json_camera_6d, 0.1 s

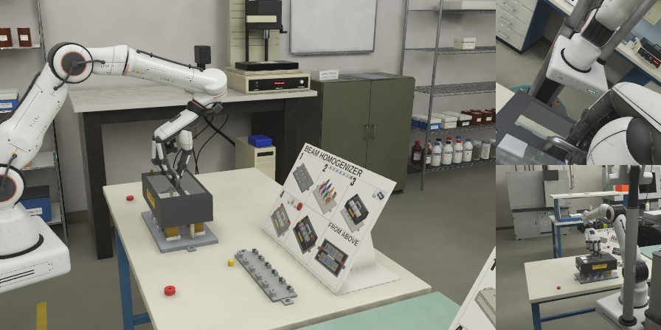R -224 24 1463, 1 97 26, -95 9 -30, 1, tips 21 54 176, 33 76 179, 8 77 177, -14 61 79, -31 60 72. Camera 625, 0 -96 -29
{"arm": {"position": [-0.224, 0.024, 1.463], "rotation": [0.312, 0.244, -0.918, -0.950, 0.091, -0.298], "gripper": 0.001, "thumb": [0.021, 0.054, 0.176], "index": [0.033, 0.076, 0.179], "middle": [0.008, 0.077, 0.177], "ring": [-0.014, 0.061, 0.079], "little": [-0.031, 0.060, 0.072]}}

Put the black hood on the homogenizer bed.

{"arm": {"position": [-0.224, 0.043, 1.469], "rotation": [0.314, 0.249, -0.916, -0.949, 0.096, -0.299], "gripper": 0.000, "thumb": [0.026, 0.075, 0.168], "index": [0.030, 0.062, 0.173], "middle": [0.008, 0.068, 0.173], "ring": [-0.015, 0.061, 0.079], "little": [-0.031, 0.060, 0.073]}}
